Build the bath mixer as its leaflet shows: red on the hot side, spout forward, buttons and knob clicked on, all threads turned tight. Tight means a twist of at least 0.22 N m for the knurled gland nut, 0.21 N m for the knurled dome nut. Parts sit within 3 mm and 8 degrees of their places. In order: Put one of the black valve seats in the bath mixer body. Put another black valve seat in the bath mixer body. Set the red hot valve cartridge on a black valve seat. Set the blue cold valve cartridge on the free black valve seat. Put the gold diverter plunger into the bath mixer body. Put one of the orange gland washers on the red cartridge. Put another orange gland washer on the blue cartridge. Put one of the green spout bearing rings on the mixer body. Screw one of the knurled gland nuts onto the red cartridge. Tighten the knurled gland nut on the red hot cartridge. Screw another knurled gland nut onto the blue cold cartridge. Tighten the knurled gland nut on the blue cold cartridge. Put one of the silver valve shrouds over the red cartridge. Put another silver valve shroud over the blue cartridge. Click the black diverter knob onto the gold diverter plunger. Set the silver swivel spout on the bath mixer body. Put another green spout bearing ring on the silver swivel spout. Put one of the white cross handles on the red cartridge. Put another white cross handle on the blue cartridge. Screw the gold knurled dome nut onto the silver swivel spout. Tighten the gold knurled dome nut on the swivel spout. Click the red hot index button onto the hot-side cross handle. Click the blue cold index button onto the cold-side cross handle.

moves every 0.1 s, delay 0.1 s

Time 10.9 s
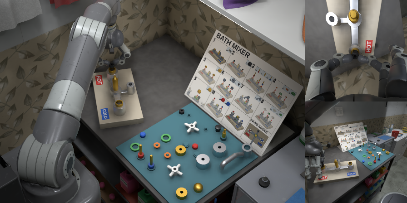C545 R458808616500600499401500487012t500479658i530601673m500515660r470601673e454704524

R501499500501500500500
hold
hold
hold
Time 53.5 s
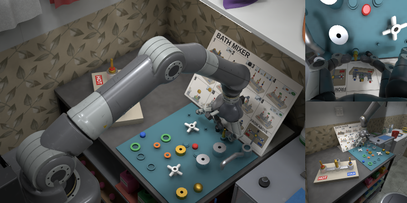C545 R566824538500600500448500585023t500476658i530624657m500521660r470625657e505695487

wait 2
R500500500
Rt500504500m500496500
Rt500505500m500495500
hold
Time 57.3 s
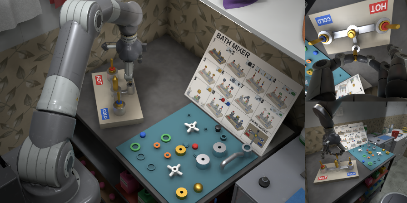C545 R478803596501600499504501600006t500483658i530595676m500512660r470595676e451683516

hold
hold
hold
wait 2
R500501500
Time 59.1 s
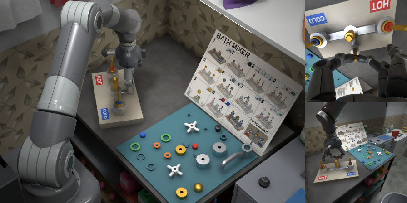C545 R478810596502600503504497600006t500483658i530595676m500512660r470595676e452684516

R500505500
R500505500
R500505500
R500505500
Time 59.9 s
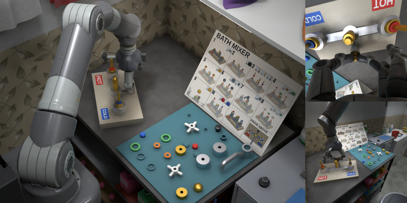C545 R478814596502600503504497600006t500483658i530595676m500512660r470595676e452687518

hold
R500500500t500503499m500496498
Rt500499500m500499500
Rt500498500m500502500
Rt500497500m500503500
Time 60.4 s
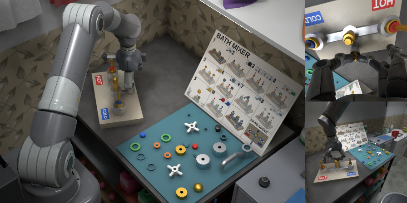C545 R478814596502600503504497600006t500482658i530595676m500512661r470595676e452687518

Rt500496500m500505500
Rt500492500i500510495m500510500r500510495
Rt500490500i500517491m500513500r500519489
Ri500517490r500520488
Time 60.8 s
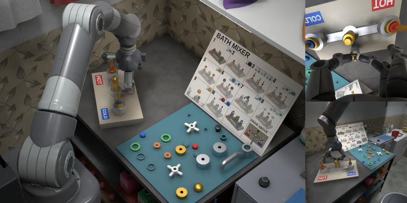C545 R478814596502600503504497600024t500475658i530604671m500522660r470604671e452687518

Ri500516489r500518488
Ri500513490r500511492
Ri500510492r500507494
hold
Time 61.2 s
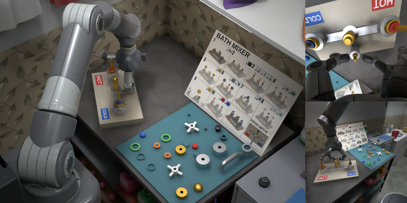C545 R478814596502600503504497600034t500470658i530622659m500527661r470621660e452687518

Ri500503498r500505496
Rr500503497
R500496499499500500500r500503497
R501488499497500501500
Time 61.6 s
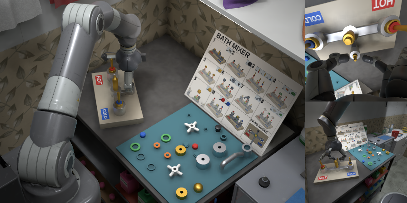C545 R478814596502600503504497600035t500470658i530625657m500527661r470623658e452687518

R504483490497500502500
R511484474
R517488458
R521494447
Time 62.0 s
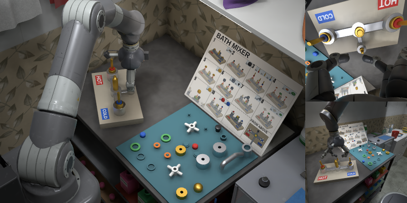C545 R481808588500600500504500600035t500470658i530625657m500527661r470624657e453682514

R523501442e511472476
R524506440e512477477
R524509440499499500500e515481478
R524512440
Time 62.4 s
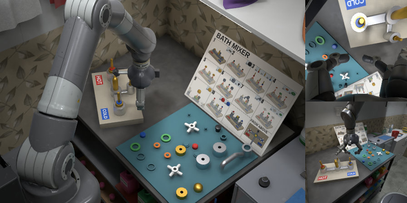C545 R491809562500600501504499600035t500470658i530625657m500527661r470624657e459668503

R523515443
R521518446
R518519453
R515519463
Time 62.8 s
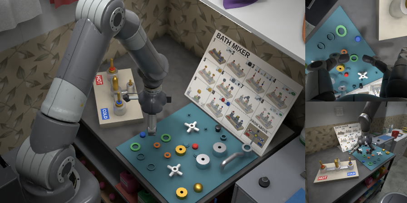C545 R502817535500600500503500600035t500470658i530625657m500527661r470624657e470664493

R510517476
R505514488
R502509495
hold
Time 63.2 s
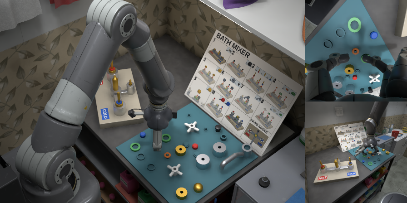C545 R505823528500600500503500600035t500470658i530625657m500527661r470624657e474666492

hold
hold
hold
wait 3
R499504501
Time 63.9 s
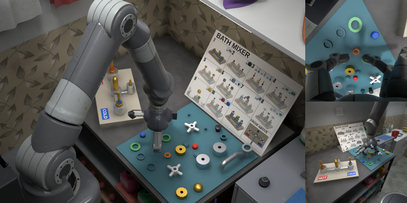C545 R505823528500600500503500600035t500470658i530625657m500527661r470624657e475666493

R499508501
R499512501
R499513501
R499510500
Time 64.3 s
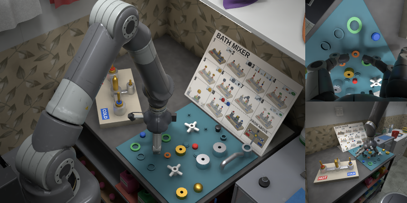C545 R504828528500600500503500600035t500470658i530625657m500527661r470624657e476670495

R500506500
hold
hold
R500500500
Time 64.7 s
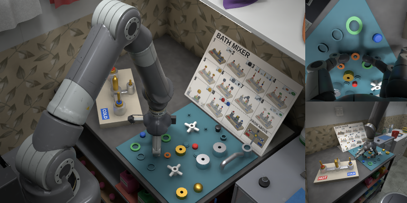C545 R504830528500600500503500600035t500470658i530625657m500527661r470624657e477671496

hold
Rt500505500m500495500
hold
Rt500505500m500494500
Rt500504500m500494500
Rm500494500
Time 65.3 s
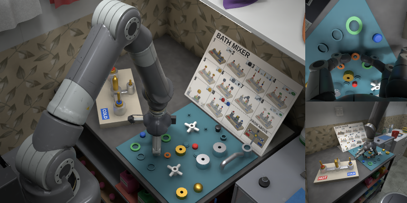C545 R504830528500600500503500600024t500474658i530625657m500522661r470624657e477671496

Rt500503499m500494499
Rt500504499m500494499
Rt500500499m500498499r500499501
Rt500501498i500496503m500496497r500493506
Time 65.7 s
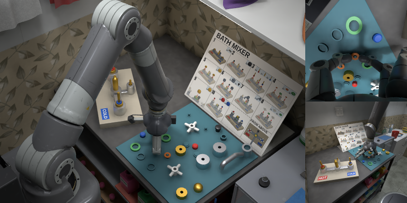C545 R504829528500600500503500600017t500477658i530625657m500517660r470624657e477671496

Ri500492507
R500499500t500504499i500493506m500495498r500492506
R500493500i500492506r500492506
R499485502i500494505r500492506
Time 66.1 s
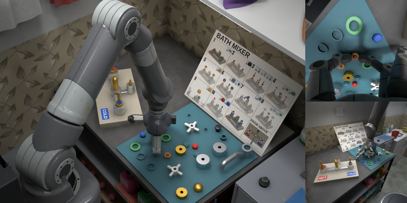C545 R504829528500600500503500600017t500476658i530618663m500516660r470616664e477671496

R493474513500501500500i500495504r500492505
R487466526500502500500i500495504r500492505
R480466539500504500500i500498501r500493504
R475470548500506500500r500493504
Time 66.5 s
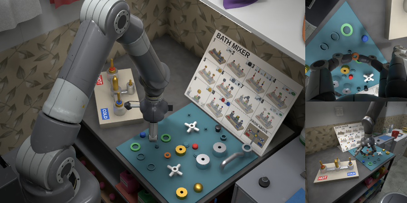C545 R500817536500600500505500600016t500477658i530610669m500516660r470606670e470665494

R473475553500507500500i500500499
R473478554500507500500i500496502e471506517
R473481554500507500500i500494504
R471483555500507500500i500493504
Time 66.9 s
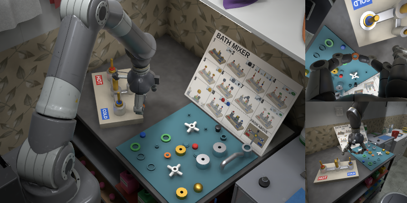C545 R487805563500600500518500598016t500477658i530607670m500516660r470601674e454665501

R471485556500507500500
R471486556500507501500
R472488556500507500500i500498501
R472489556501507500500
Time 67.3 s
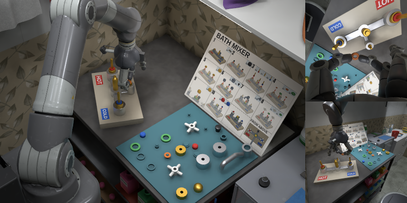C545 R476799585500600499528501596016t500477658i530601673m500516660r470601674e448671508

R472491554501506500500
R474492551501505500500
R478495543501504500500
R483497534501503500500
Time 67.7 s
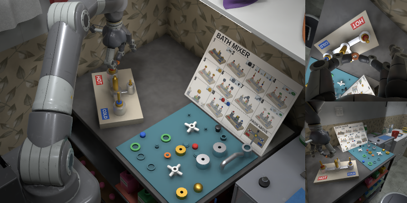C545 R463795610500600499537501593016t500477658i530601674m500516660r470601674e441690521

R489500522
R494502513
hold
R500500501
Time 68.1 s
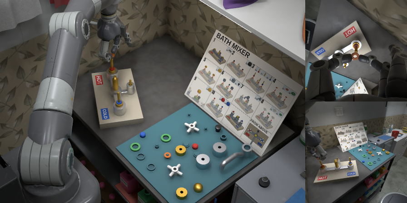C545 R459796617500600499538501592016t500477658i530601674m500516660r470601674e440698524

hold
hold
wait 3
R500501500
R500503500
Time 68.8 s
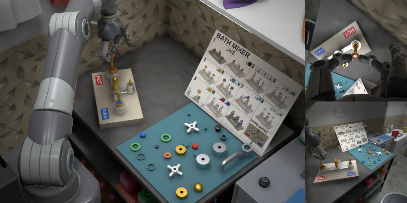C545 R459795617500600500538500592016t500477658i530601674m500516660r470601674e441698524

R500505501
R500506501
R501505500
R501505500
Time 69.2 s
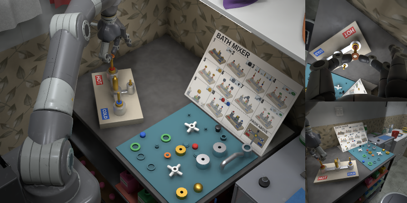C545 R459797617500600500538500592016t500477658i530601674m500516660r470601674e441700525

R500505500
R500506500
R500505500
R500505499
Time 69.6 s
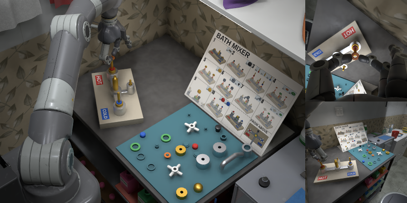C545 R459800617500600500538500592016t500477658i530601674m500516660r470601674e441701525

R500504500
hold
hold
hold
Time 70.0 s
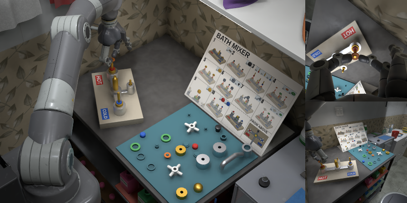C545 R459802618500600500538500593016t500477658i530601674m500516660r470601674e441702525

hold
hold
R500503499
R500508499
R500514500
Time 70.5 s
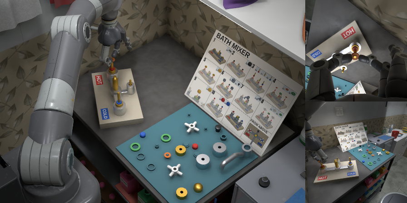C545 R459803617500600500538500593016t500477658i530601674m500516660r470601674e441702526

R500517501
R500518500
R500515499
R500511499
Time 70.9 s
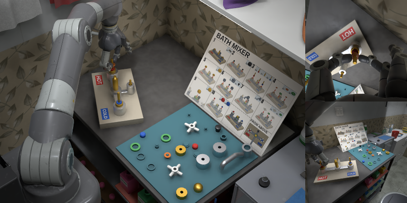C545 R459810617500600500538500592016t500477658i530601674m500516660r470601674e441707527

R500507500
R501503500
hold
hold
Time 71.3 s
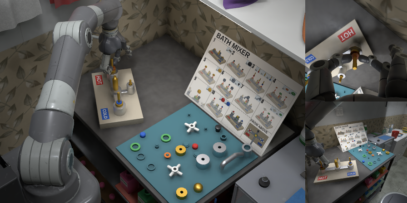C545 R459812617500600500538500592016t500477658i530601674m500516660r470601674e441708527

hold
Rt500502499m500496498
Rt500501500m500499500
Rt500499500m500501500
Rt500498500m500502500
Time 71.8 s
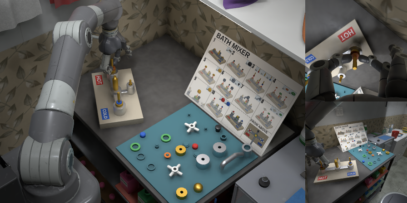C545 R459812617500600500538500592017t500477658i530601674m500517660r470601674e441707527

Rt500496500m500504500
Rt500495500m500505500
Rt500494500i500512493m500509500r500512493
Rt500496500i500516490r500516490
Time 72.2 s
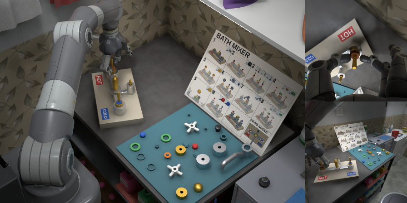C545 R460813617500600500538500592025t500473658i530601673m500521660r470601673e441708527

Ri500516489r500516489
Ri500513490r500513490
Ri500509493r500509493
hold
